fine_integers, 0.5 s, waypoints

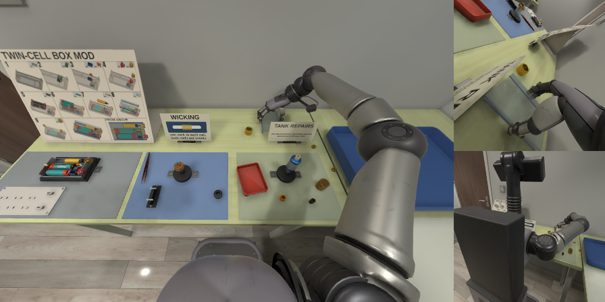R 588 -173 23, 0 0 -100, 7 100 0, 65, tips 13 0 105, 20 78 105, 5 78 105, -8 34 48. Base. Camera 124 -1 457, 58 1 -82, 1 -100 0
58791,-17327,2267,1113,31366,-39,6530,1301,30,10465,1982,7798,10508,496,7841,10534,-839,3438,4836,0,0,0

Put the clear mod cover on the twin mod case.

58887,-15579,10417,4551,31075,43,5079,1352,1314,10527,1922,7049,10544,492,7275,10524,-839,3578,4670,2,-5,0
